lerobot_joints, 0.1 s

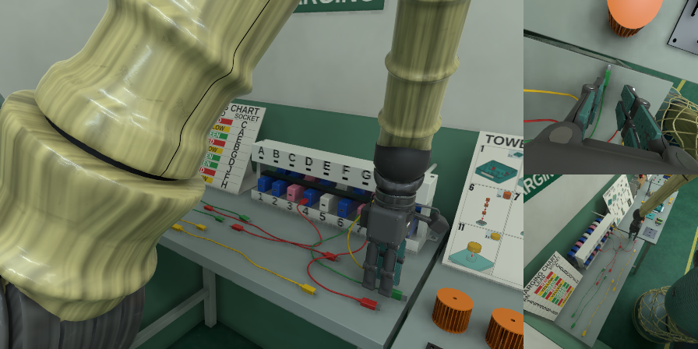R joints 159 24 -14 127 -34 -30 108, 539 -425 42, 0 0 -100, -98 17 0, 30. Torso joints 500. Base. Camera -48 -472 435, 84 42 -34, 46 -89 2
{"j1.pos": 158.8, "j2.pos": 23.8, "j3.pos": -14.0, "j4.pos": 127.3, "j5.pos": -34.3, "j6.pos": -29.6, "j7.pos": 108.1, "grip.pos": 27, "t1.pos": 500.3, "forward.pos": 0.0, "left.pos": 0.0, "turn_left.pos": 0.0}

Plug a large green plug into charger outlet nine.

{"j1.pos": 158.0, "j2.pos": 22.9, "j3.pos": -13.8, "j4.pos": 126.9, "j5.pos": -34.5, "j6.pos": -29.7, "j7.pos": 108.3, "grip.pos": 23, "t1.pos": 500.3, "forward.pos": 0.0, "left.pos": 0.0, "turn_left.pos": 0.0}
